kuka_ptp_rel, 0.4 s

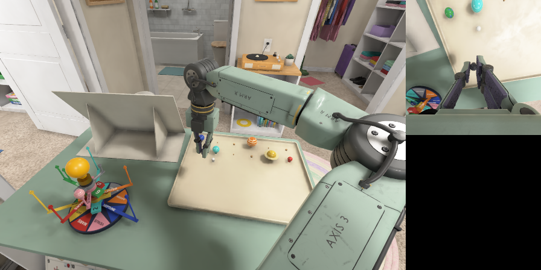R joints 60 111 -82 104 -68 92 72, 697 -39 125, 1 -1 -100, -44 -90 0, 12. Torso joints 538. Base. Camera 242 -6 531, 79 -6 -61, -7 -100 0

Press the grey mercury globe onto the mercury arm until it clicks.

PTP_REL {A1 -8.63, A2 0.90, A3 5.91, A4 4.83, A5 3.17, A6 2.92, A7 5.17}
GRIP(0.0)
